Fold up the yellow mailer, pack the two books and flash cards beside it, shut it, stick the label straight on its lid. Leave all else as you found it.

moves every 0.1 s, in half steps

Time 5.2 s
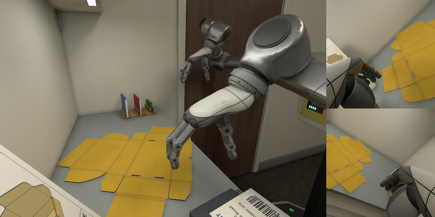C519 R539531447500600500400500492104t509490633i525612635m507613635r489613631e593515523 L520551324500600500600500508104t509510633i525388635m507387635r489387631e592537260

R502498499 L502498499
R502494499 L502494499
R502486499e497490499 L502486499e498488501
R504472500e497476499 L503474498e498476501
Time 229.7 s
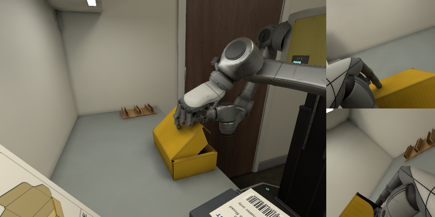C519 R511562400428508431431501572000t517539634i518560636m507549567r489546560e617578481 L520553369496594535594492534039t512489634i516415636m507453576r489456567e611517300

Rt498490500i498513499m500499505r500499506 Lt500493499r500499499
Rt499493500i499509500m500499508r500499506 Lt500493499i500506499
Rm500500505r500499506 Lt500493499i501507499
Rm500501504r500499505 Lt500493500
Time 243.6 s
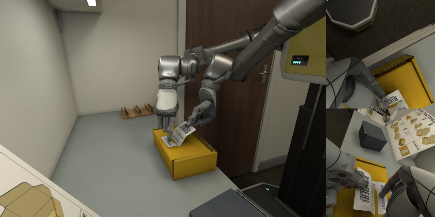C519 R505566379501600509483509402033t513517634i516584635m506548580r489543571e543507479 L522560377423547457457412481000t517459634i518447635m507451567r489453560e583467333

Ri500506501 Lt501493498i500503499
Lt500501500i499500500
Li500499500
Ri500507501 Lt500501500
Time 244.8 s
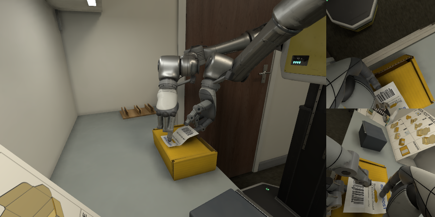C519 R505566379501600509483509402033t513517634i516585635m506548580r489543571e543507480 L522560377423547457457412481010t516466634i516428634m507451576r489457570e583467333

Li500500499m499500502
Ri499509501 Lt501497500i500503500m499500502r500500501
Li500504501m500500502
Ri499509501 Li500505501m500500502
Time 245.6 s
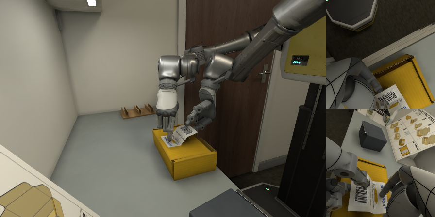C519 R506566379501600508483509402033t513516634i516585635m506548580r489543571e543507480 L522560377423547457457412481002t516463634i517436636m507453580r489457571e583467333

L500496496t499504500i499498500
L497488495501500497500i499496500
Ri499510501 L503486498502500496500
L515492502502500496500t499504500i499494500
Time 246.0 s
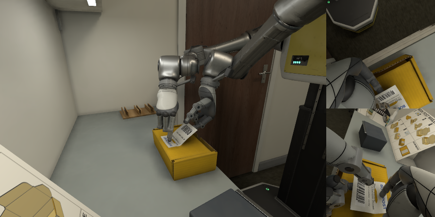C519 R506566379501600508483508402033t513516634i516585636m506548580r489543571e543507480 L522558377424549457455413481008t516467634i516432636m507453580r489457571e584466333

L526498505t500502500i500497500
Ri499511500 L536498509501500497500t500504500i500496500
L541498510
L549496512
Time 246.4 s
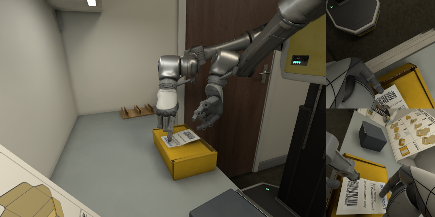C519 R506566379501600508483508402033t513516634i516585636m506547580r489543571e543507480 L530558380424550458454413480014t515471634i516428636m507453580r489457571e584465332

L557492517499500503500
L564488517499498505500
Ri499512500 L553490514499498505500
L525494506
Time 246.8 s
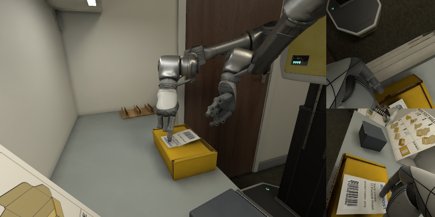C519 R506566379501600508483509402034t513516634i516585636m506547580r489543571e543507480 L541555383423547457457412481015t515471634i516428636m507453580r489457571e584463332

L504498500498500501500
hold
hold
Ri500512499
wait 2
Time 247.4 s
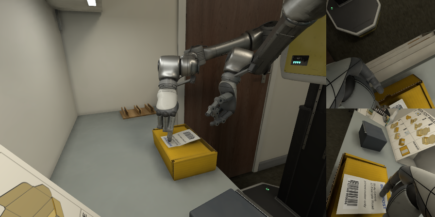C519 R505566379501600509483509402034t513516634i517586635m506547580r489543571e543507480 L541555383423546457457411481015t515471634i516428636m507453580r489457571e584463332

L501500497
hold
hold
R507500500i499511501 L508494479t500502500i500497500
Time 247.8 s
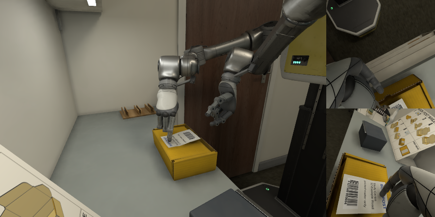C519 R506566379501600509483509402034t513516634i516586635m506547580r489543571e543507480 L541555383423546457457412481015t515471634i516428636m507453580r489457571e584463332

R515488502 L514486458t500501500i500499500
R535488507 L518482449t500504500i500496500
R551494514i500496500 L522482451t500501500i500499500
R543508513i501491500 L521480454t499504500i499496500
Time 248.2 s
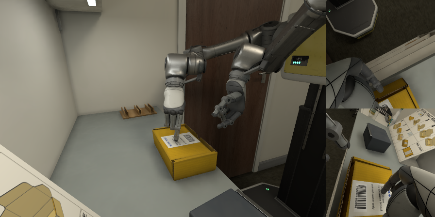C519 R513565381501599510483510402038t513516634i516593636m506547580r489543571e543507484 L545552372423547457457412481019t515474634i517425636m507453580r489457571e589460323

R521518508i501491500 L520482455t500501500i500499500e525478461
R508516502i500494500 L517484452t500504500i500496500
L516484450t500501500i500499500
R507500503i501495500 L517484452t500504500i500497500
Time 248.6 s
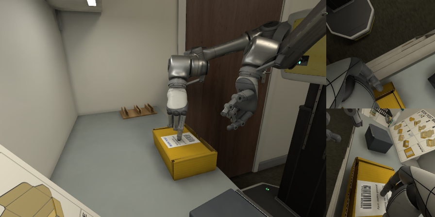C519 R514566382501600509483509402035t513516634i515589635m506547580r489543571e544508485 L548548362423546457457412481023t514477634i517422636m507453580r489457571e595455314

R513492506 L517484452t500501500i500499500
R536490513i501496500 L518482454t500504500i500496500
R555494518i500499500 L520480455t500501500i500499500
R547508516i500501500 L520480455t500504500i500497500
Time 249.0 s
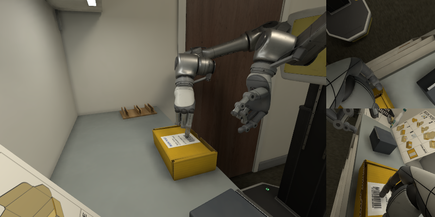C519 R522565384501599510483510402033t513516634i516584635m506547580r489543571e544508489 L552545352423547457457412481027t514480634i517419636m507453580r489457571e603452306

R523520507 L518484456t499506500i500494500
R505518501 L511492472t499509500i500491500
R503506501 L504498491t499510500i500490500
R501482502
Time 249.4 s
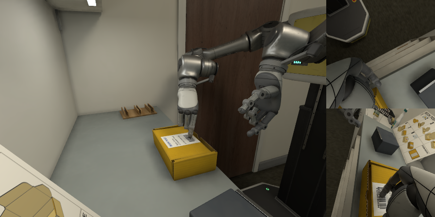C519 R523566385501600510482510402033t513516634i516584635m506547580r489543571e545510491 L554543347423547457457412481043t512490634i517408636m507453580r489457571e608450300

R500452507t499498500i500504500
R492430533t499495500i500506500e492452526
R485426563t500498500i500502500e497444549
R480426578t499496500i500503500e504442563
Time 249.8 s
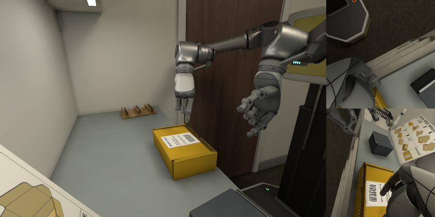C519 R521552393501599510482510402039t512513634i516589635m506548580r489543571e544501497 L554543347423546457457412481046t512492634i517407636m507453580r489457571e608450301

R478432575t499494500i500505500e508450559
R486458546t498491500i500509500
R496484516t499492500i500508500
hold
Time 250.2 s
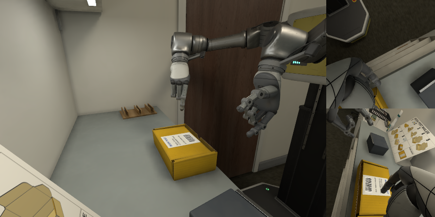C519 R518545402501599510483510402052t511504634i516598635m506548580r489543571e545495506 L554543348423546457457412481046t512492634i517407636m507453580r489457571e608450301

hold
hold
R503498501
R501498502 L504496502
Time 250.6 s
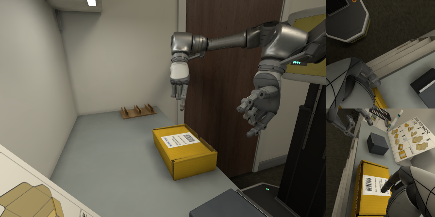C519 R518545402502599511483511402054t511503634i516599635m506548580r489543571e545494506 L554543348423546457457412481046t512492634i517407636m507453580r489457571e608450301

R501498502
hold
hold
hold
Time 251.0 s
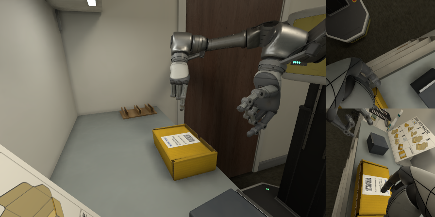C519 R518545402502599511483511402054t511503634i516599635m506548580r489543571e545494506 L554543348423546457457412481046t512492634i517407636m507453580r489457571e608450301

hold
hold
hold
hold
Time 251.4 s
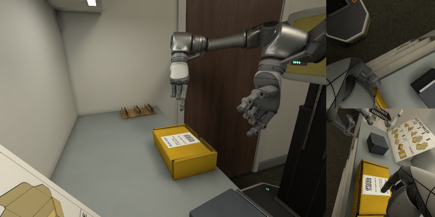C519 R518545402502599511483511402054t511503634i516599635m506548580r489543571e545494506 L554543348423546457457412481046t512492634i517407636m507453580r489457571e608450301

done
